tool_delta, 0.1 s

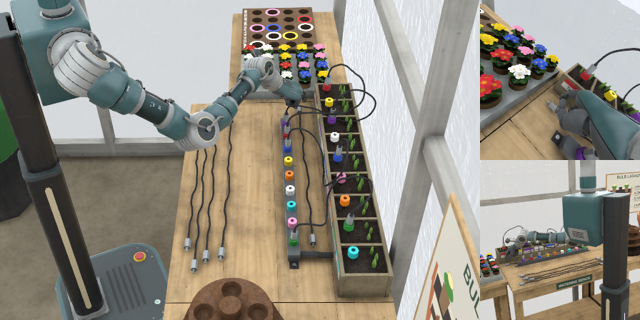R 116 1146 1526, -4 99 14, 97 1 25, 0, tips 32 78 94, 28 110 121, 5 40 64, -10 37 59, -22 37 54. Base. Camera 1192, -2 67 74, 100 3 0

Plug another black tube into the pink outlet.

R498502517500500500500t500500500i500500500m500500500r500500500l500500500 B500500500
